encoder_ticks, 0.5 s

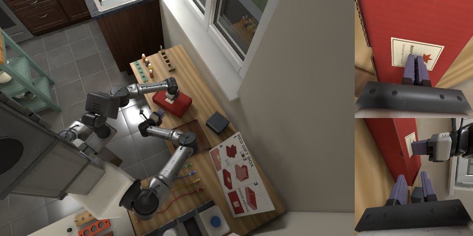R joints 72 2 -115 96 -1 -95 -155, 520 80 122, 96 0 -30, 30 0 96, 30. L joints 74 10 -90 46 79 -76 -52, 676 98 86, 3 0 -100, 100 1 3, 4. Torso joints 416. Base. Camera 114 -374 1333, 33 26 -91, 57 -82 -3
2869,2068,739,3143,2032,970,282,30,2895,2158,1023,2574,2952,1182,1460,4,416,0,0,2048

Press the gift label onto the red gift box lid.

2869,2067,739,3145,2032,968,282,30,2891,2157,1026,2567,2954,1185,1453,62,416,0,0,2048
